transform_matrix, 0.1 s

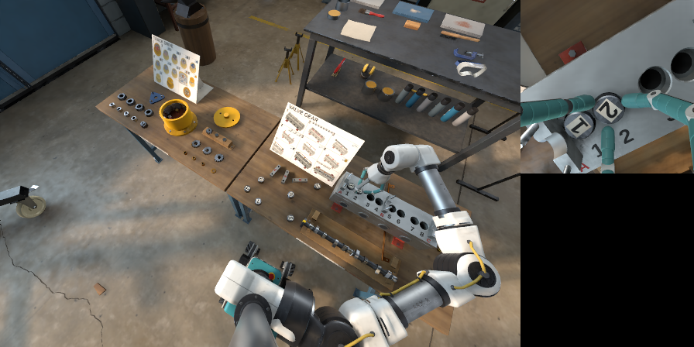R 611 -236 156, 0 0 -100, -91 -41 0, 35, tips 0 -22 198, 21 13 200, -21 13 200. Base. Camera 94 20 1012, 39 21 -90, 46 -89 -1
matrix: 0.406 -0.914 -0.002 0.611 -0.914 -0.406 -0.001 -0.236 0.001 0.002 -1.000 0.156; gripper: 0.035; thumb: 0.000 -0.022 0.198; index: 0.021 0.013 0.200; middle: -0.021 0.013 0.200
base: 0.000 0.000 0.000

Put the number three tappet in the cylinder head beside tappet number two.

matrix: 0.446 -0.895 -0.003 0.610 -0.895 -0.446 0.000 -0.225 -0.001 0.003 -1.000 0.207; gripper: 0.037; thumb: 0.000 -0.024 0.199; index: 0.022 0.013 0.200; middle: -0.022 0.013 0.200
